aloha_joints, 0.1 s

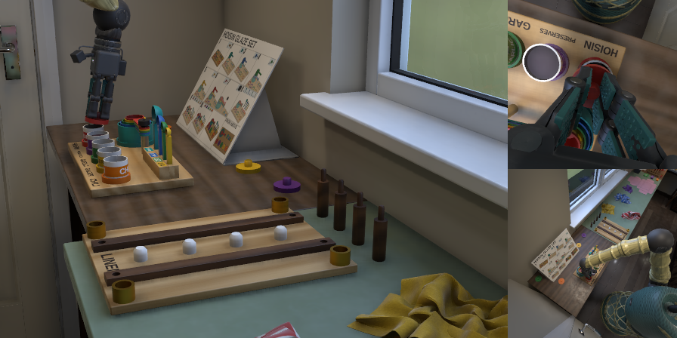R joints 151 -4 16 113 0 -49 26, 612 -62 107, -21 2 -98, 16 99 -2, 14. Torso joints 504. Base. Camera 89 -1734 497, 47 83 -30, 87 -50 0
[2.632, -0.065, 0.271, 1.969, -0.006, -0.862, 0.447, 0.12, 0.504, 0.000, 0.000, 0.000]

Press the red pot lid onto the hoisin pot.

[2.627, -0.057, 0.274, 1.972, -0.003, -0.850, 0.443, 0.08, 0.504, 0.000, 0.000, 0.000]
